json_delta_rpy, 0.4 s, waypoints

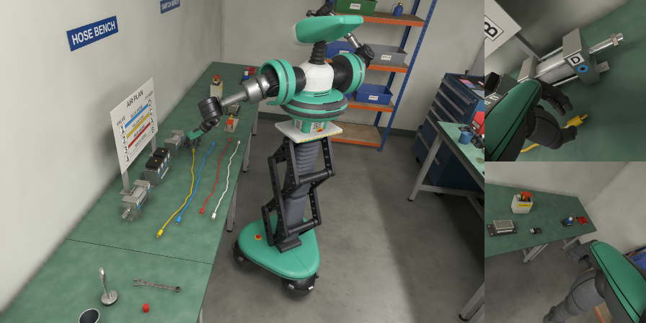R 476 -314 569, 0 0 -100, 100 0 0, 96, tips 15 -12 123, 21 106 124, 4 106 125, -13 107 122, -28 104 102. L 406 447 36, 4 3 -100, -32 -95 -4, 24, tips 15 -28 125, 24 -67 125, 6 -67 125, -9 -40 65, -21 -39 59. Base. Camera -1073 979 992, 72 -42 -56, -47 -88 6

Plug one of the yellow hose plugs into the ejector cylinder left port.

{"right": {"position": {"x": 0.3, "y": 0.0, "z": -0.1}}, "left": {"position": {"x": 0.0, "y": 0.7, "z": -20.5}, "rotation": {"roll": 0.0, "pitch": 0.0, "yaw": 0.4}, "grip": 0.10, "thumb": {"thumb_x": 0.1, "thumb_y": -8.2, "thumb_z": 0.0}, "index": {"index_x": 0.0, "index_y": 7.9, "index_z": 0.0}, "middle": {"middle_x": 0.0, "middle_y": 7.8, "middle_z": 0.0}, "little": {"little_x": 0.2, "little_y": 0.0, "little_z": 0.4}}, "base": {"forward": 0.1, "left": -0.1, "turn_left": 0.0}}
